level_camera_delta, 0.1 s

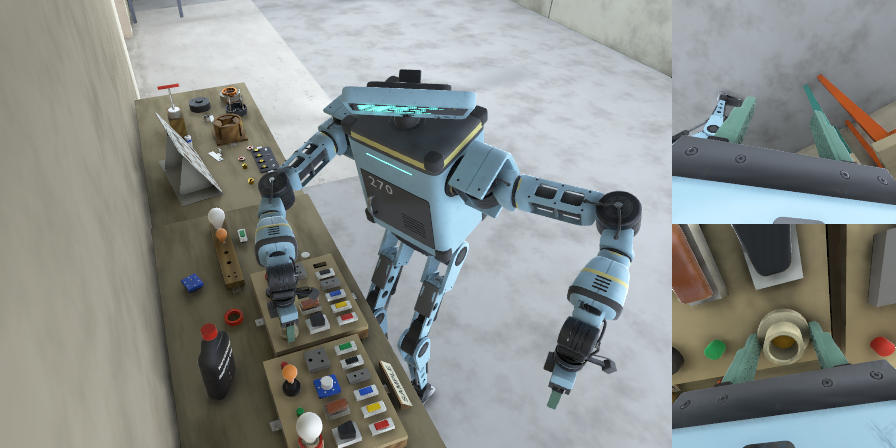R -163 1189 995, 1 100 0, 34 0 -94, 60. L 516 1150 755, 0 100 -1, -51 0 -86, 68. Base. Camera 1258, -1 63 78, 100 2 0

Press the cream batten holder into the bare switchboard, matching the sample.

R500500500500500500490 L500501500500500500500 B500500500
